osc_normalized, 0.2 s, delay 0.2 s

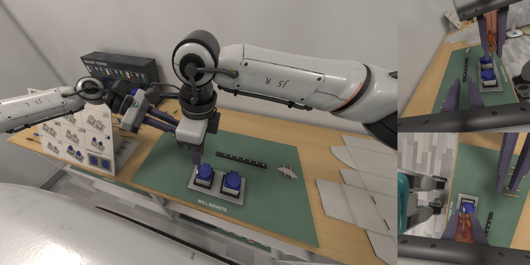R 345 91 217, 0 0 -100, 100 5 0, 25. L 431 187 215, 26 -79 -55, -96 -19 -19, 20. Base. Camera 146 24 545, 64 21 -74, 31 -95 0

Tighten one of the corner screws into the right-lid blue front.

[0.000, 0.000, 0.000, -0.006, 0.007, 0.727, 1.00, 0.000, 0.000, 0.000, 0.000, 0.000, 0.000, 0.69, 0.000, 0.000, 0.000]
